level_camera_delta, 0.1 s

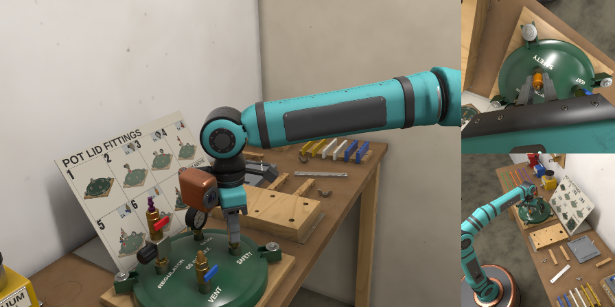R -30 442 648, 0 100 0, 17 0 -98, 19. Camera 1429, -3 37 93, 100 8 0

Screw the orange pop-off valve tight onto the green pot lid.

R500500499500565500481
